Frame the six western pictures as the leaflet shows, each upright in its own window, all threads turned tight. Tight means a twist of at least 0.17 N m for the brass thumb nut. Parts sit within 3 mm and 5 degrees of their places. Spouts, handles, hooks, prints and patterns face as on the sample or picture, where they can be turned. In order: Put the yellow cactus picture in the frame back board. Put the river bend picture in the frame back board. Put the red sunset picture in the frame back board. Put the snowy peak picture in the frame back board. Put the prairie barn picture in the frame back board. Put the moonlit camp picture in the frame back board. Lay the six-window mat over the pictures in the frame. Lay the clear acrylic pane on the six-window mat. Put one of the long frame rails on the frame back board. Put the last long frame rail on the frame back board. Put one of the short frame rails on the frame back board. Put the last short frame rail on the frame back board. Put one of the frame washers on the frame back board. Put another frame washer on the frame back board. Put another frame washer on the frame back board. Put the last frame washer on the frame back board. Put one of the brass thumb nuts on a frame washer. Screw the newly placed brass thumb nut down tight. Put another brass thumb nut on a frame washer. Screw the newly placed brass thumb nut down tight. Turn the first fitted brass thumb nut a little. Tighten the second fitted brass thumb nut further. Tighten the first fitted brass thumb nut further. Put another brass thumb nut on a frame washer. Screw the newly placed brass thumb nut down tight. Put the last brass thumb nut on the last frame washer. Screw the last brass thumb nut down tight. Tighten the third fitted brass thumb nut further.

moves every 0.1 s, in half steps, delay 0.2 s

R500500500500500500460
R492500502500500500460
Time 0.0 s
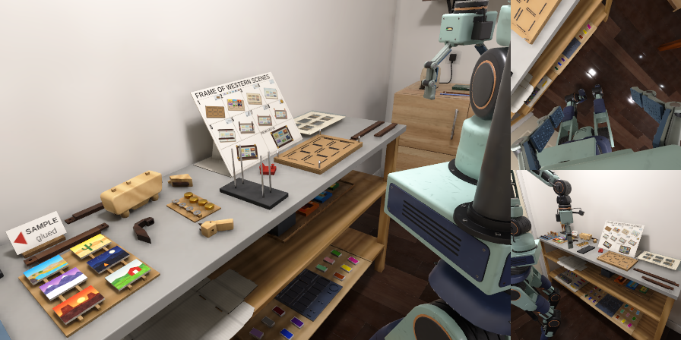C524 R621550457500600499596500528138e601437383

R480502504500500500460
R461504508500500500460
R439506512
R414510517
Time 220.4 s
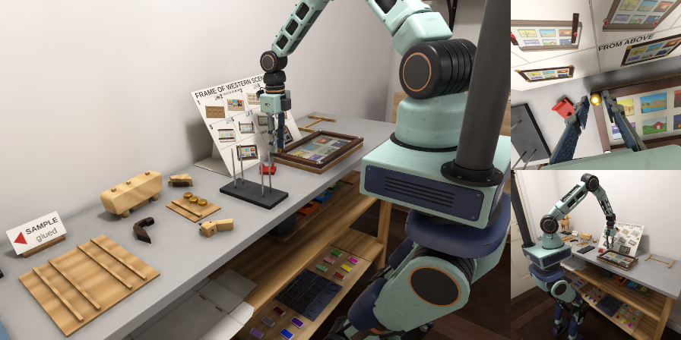C524 R516602528501600499541500591033e565471489

R500500502500384500500
R500500498498380500500
R500500500498382500500
R500502500500382500500
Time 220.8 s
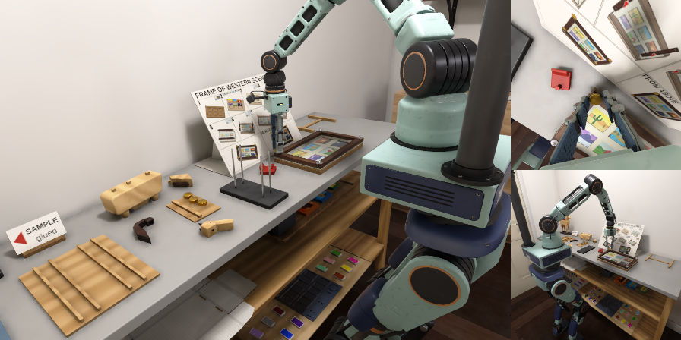C524 R516602528501600500466500594033e571474493

R500500500500384502500e535526522
R500500500500380500500
R500500500500386500500
R498500498500394500500
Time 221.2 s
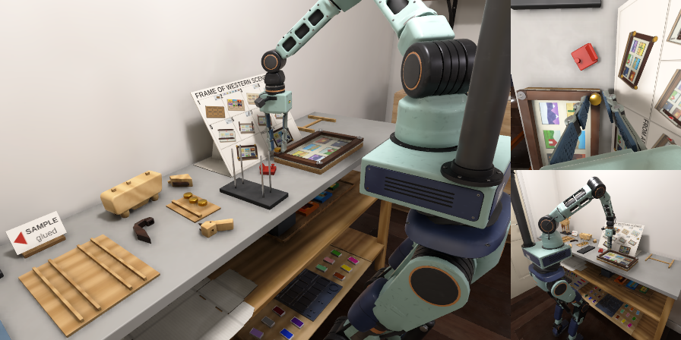C524 R516602528500600500405500532033e578479498

R502502500500416500467
R500500502500484500500e509508506
R500500500500556500500
R500500500500598500500
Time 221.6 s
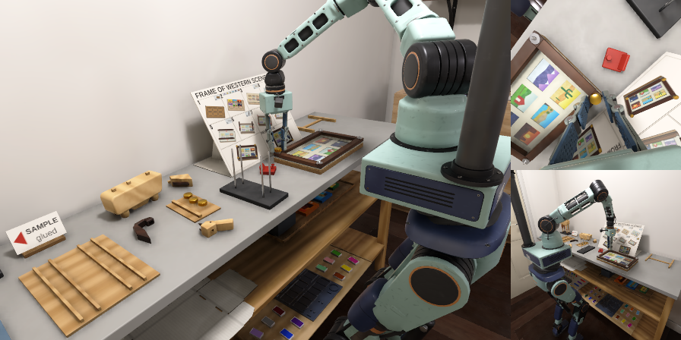C524 R516602528500600500406500466031e583483501

R500500498500614500500
R498500498500618500500
R498500498500618500500
R498500498500618500500e472480479
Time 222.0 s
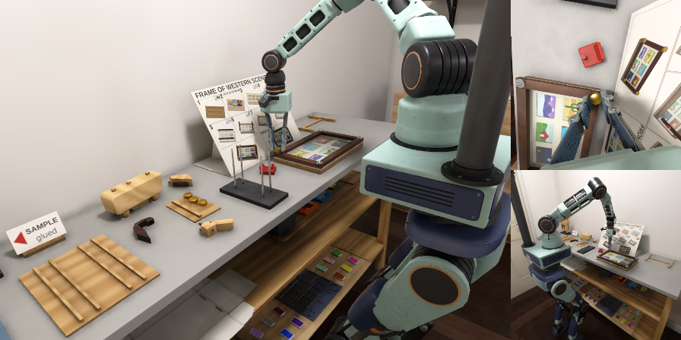C524 R516602528500600499412501548023e578478498

R498500498500618500500
R498500498500618500500
R496500501500620500500
R496500501500616500500
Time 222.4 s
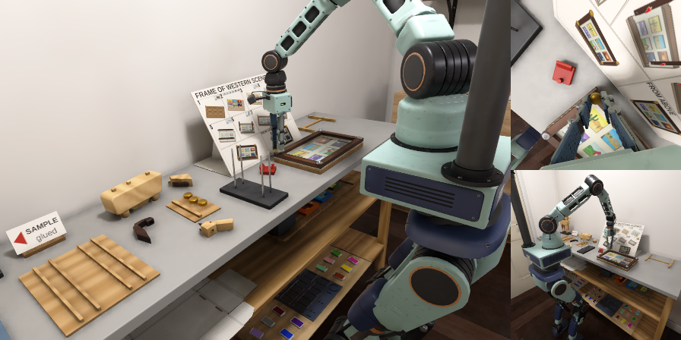C524 R516602528500600499472501596023e573475494

R496500501500616500500
R496500501500618500500e468488480
R496500501500616500500
R496500503500620500500
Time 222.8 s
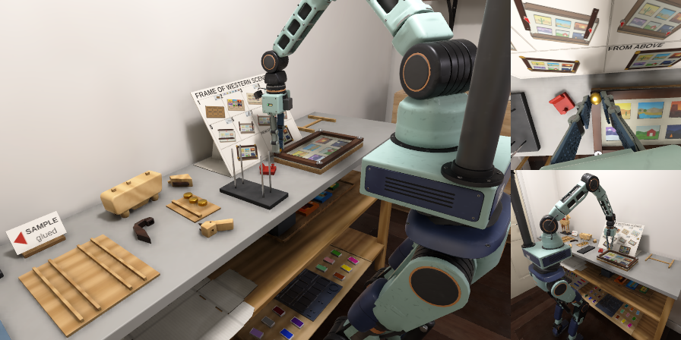C524 R516602528500600499557501582023e565471489

R496500503500620500500
R498500502500618500500
R498500502502618500500
R498500502502618498500
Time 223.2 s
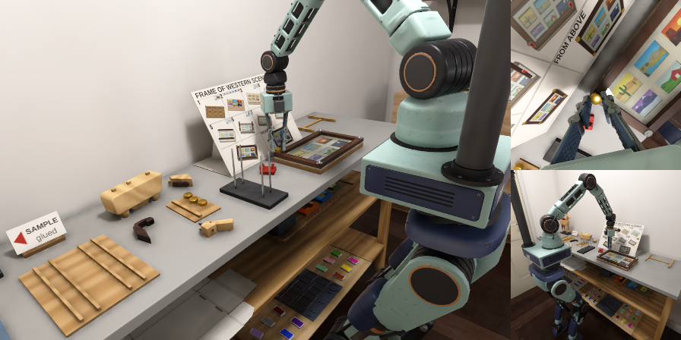C524 R516602527500600499600500506023e558469484

R498500502500618498500e467500478
R500500502500616500500
R500500502502620500500
R500500502502618498500
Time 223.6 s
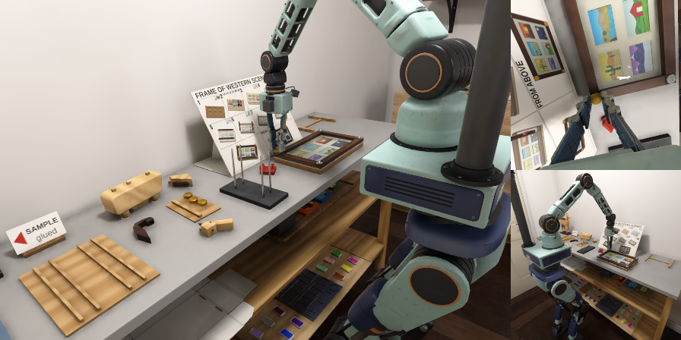C524 R516602528500600499568499427023e551468479

R500500500500616498500
R500500500500604498500
R500500500500582498510
R500500500500516500509e500500500
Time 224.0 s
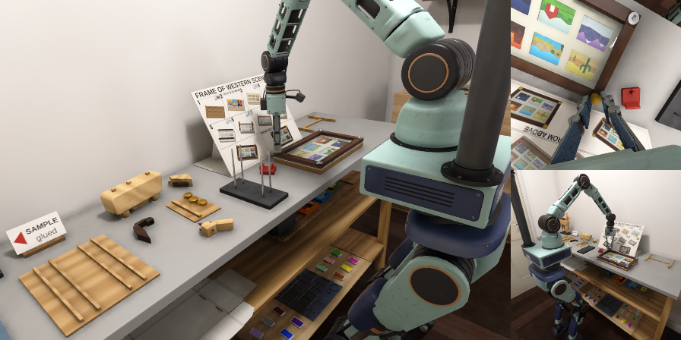C524 R516602528500600499487499401023e543469473

R500500500500444500500
R500500500500402500500
R500500500500386500500
R500500500500384500500
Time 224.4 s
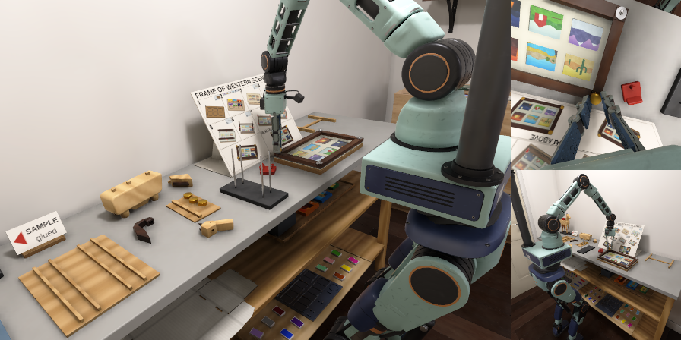C524 R516602528501600499492499400023e542469472

R502500500500384500500
R500500500500384500500e540498529
R500500500500382500500
R500500500498384500500
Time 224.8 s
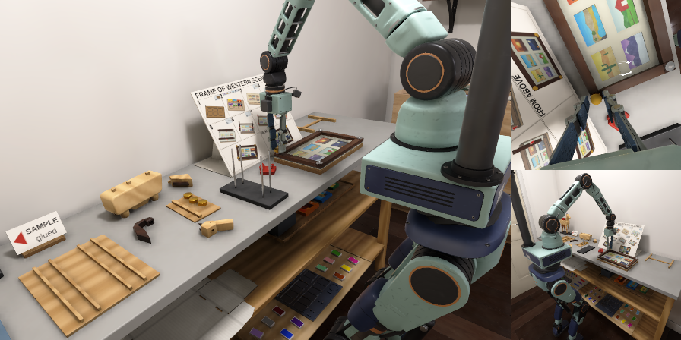C524 R516602528501600499572499431033e548468477

R500502498498382500500
R500500500500380500500
R502500500500384500500
R500500500500384500500
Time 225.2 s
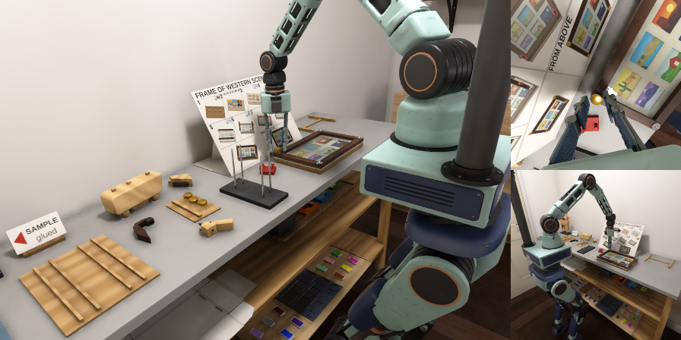C524 R516602528501600499599499513033e556469483

R500500500498382500500
R500500500498382500500e540516529
R500500500500384500500
R500500500500382500500
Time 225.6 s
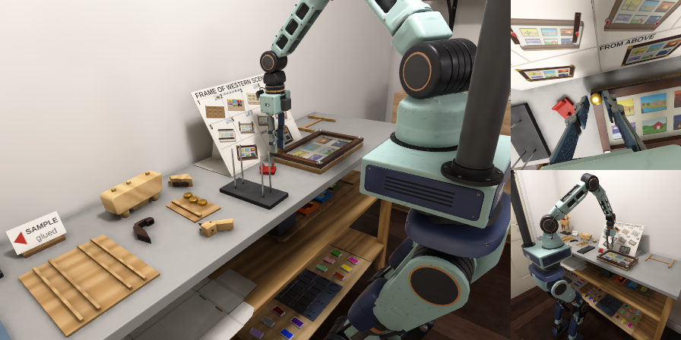C524 R516602528501600499552500585033e564471488

R500500500500382500500
R500502502500384500500
R500500500498384500500e537524525
R500500500498382500500
